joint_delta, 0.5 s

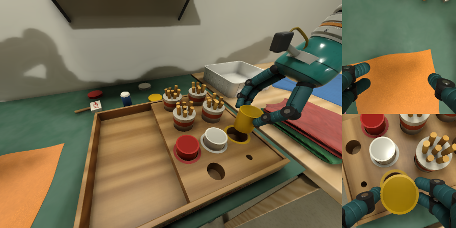R joints 75 98 -95 130 -81 35 -125, 323 -271 102, 12 43 -90, 96 -29 -1, 41, tips 0 -30 145, 12 28 147, -12 29 147. L joints 67 73 -59 111 -99 80 -52, 458 271 152, 17 -4 -99, -26 -97 0, 77, tips 0 48 145, 12 -46 146, -12 -46 146. Torso joints 486. Base. Head -20 40. Camera 188 -29 272, 72 -26 -64, -34 -94 0

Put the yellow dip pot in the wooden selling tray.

R493476497510452490547485t500507498i500495499m500494499 L500500500500500500500501t500500500m500500500 B500500500
